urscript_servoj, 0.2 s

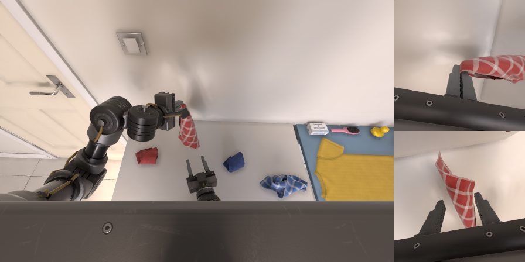R joints -26 -7 -32 93 14 10 -15, 371 5 927, 95 26 -17, -26 96 -1, 53. L joints 26 15 -30 128 -73 -74 14, 511 63 1131, 75 -36 -55, -58 5 -81, 2. Torso joints 940. Base. Head 0 60. Camera 117 0 1619, 50 0 -87, 0 -100 0
servoj([-0.4612, -0.1259, -0.5596, 1.6291, 0.2530, 0.1775, -0.2677]) # right
rq_move(131) # right
servoj([0.4487, 0.2546, -0.5219, 2.2370, -1.2811, -1.2870, 0.2469]) # left
rq_move(251) # left
set_torso([0.940])
set_base([0.000, 0.000, 0.0000])
set_head([-0.0004, 1.0462])

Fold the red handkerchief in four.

servoj([-0.4618, -0.1267, -0.5608, 1.6322, 0.2538, 0.1744, -0.2700]) # right
servoj([0.6175, 0.3242, -0.7019, 2.2262, -1.4547, -1.2599, 0.7814]) # left
rq_move(243) # left
set_torso([0.939])
set_base([0.000, 0.000, 0.0001])
